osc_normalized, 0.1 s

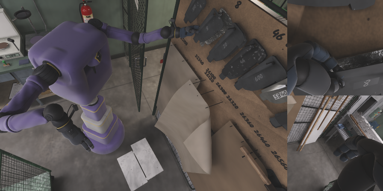R 420 -479 1573, 1 0 -100, 94 -34 0, 83, tips 17 -11 104, 26 92 107, 7 92 107. L 736 272 1795, 78 -52 35, -57 -82 5, 0, tips 17 -32 105, 26 -45 106, 7 -45 106. Camera 739 -614 2338, -18 53 -83, 92 39 5

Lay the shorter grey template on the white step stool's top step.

[0.000, 0.000, 0.000, 0.000, 0.000, 0.000, -1.00, 0.000, 0.000, 0.000, 0.000, 0.000, 0.000, 0.000, 0.000, 0.000, -0.002, -0.002, 0.000, 0.003, 0.004, -0.009, 1.00, 0.000, 0.000, 0.000, 0.000, 0.000, 0.000, 0.000, 0.000, 0.000]
